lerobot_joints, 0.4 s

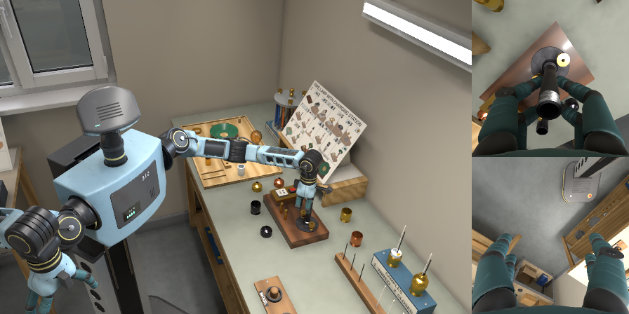R joints 37 134 -9 116 -43 102 103, 271 -389 425, 0 0 -100, 0 100 0, 112, tips 19 -66 131, 19 66 131, -19 66 131, -19 -66 131. L joints 40 53 -23 78 -123 105 -77, 502 453 121, 0 0 -100, 16 -99 0, 13, tips 19 14 130, 19 -16 131, -19 -4 127, -19 6 127. Torso joints 766. Base. Camera 835 -630 1175, -41 69 -59, 86 51 0
{"right_j1.pos": 37.1, "right_j2.pos": 133.9, "right_j3.pos": -8.9, "right_j4.pos": 116.1, "right_j5.pos": -42.5, "right_j6.pos": 102.2, "right_j7.pos": 103.0, "right_grip.pos": 100, "right_thumb_x.pos": 18.6, "right_thumb_y.pos": -65.9, "right_thumb_z.pos": 131.2, "right_index_x.pos": 18.6, "right_index_y.pos": 65.7, "right_index_z.pos": 131.2, "right_middle_x.pos": -18.6, "right_middle_y.pos": 65.7, "right_middle_z.pos": 131.2, "right_ring_x.pos": -18.6, "right_ring_y.pos": -65.7, "right_ring_z.pos": 131.2, "left_j1.pos": 40.2, "left_j2.pos": 53.2, "left_j3.pos": -22.9, "left_j4.pos": 78.4, "left_j5.pos": -122.7, "left_j6.pos": 104.8, "left_j7.pos": -77.1, "left_grip.pos": 12, "left_thumb_x.pos": 19.4, "left_thumb_y.pos": 13.7, "left_thumb_z.pos": 130.4, "left_index_x.pos": 18.6, "left_index_y.pos": -15.8, "left_index_z.pos": 130.8, "left_middle_x.pos": -18.6, "left_middle_y.pos": -4.1, "left_middle_z.pos": 127.2, "left_ring_x.pos": -18.6, "left_ring_y.pos": 6.1, "left_ring_z.pos": 127.2, "t1.pos": 766.2, "forward.pos": 0.0, "left.pos": 0.0, "turn_left.pos": 0.0}

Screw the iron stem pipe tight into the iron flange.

{"right_j1.pos": 37.2, "right_j2.pos": 133.9, "right_j3.pos": -9.0, "right_j4.pos": 116.1, "right_j5.pos": -42.5, "right_j6.pos": 102.2, "right_j7.pos": 103.0, "right_grip.pos": 100, "right_thumb_x.pos": 18.6, "right_thumb_y.pos": -65.8, "right_thumb_z.pos": 131.2, "right_index_x.pos": 18.6, "right_index_y.pos": 65.7, "right_index_z.pos": 131.2, "right_middle_x.pos": -18.6, "right_middle_y.pos": 65.7, "right_middle_z.pos": 131.2, "right_ring_x.pos": -18.6, "right_ring_y.pos": -65.7, "right_ring_z.pos": 131.2, "left_j1.pos": 36.6, "left_j2.pos": 45.9, "left_j3.pos": -11.6, "left_j4.pos": 78.5, "left_j5.pos": -133.4, "left_j6.pos": 110.2, "left_j7.pos": -81.8, "left_grip.pos": 15, "left_thumb_x.pos": 19.4, "left_thumb_y.pos": 16.6, "left_thumb_z.pos": 130.4, "left_index_x.pos": 18.6, "left_index_y.pos": -19.2, "left_index_z.pos": 130.8, "left_middle_x.pos": -18.6, "left_middle_y.pos": -6.9, "left_middle_z.pos": 127.3, "left_ring_x.pos": -18.6, "left_ring_y.pos": 8.9, "left_ring_z.pos": 127.3, "t1.pos": 766.6, "forward.pos": 0.0, "left.pos": 0.0, "turn_left.pos": 0.0}
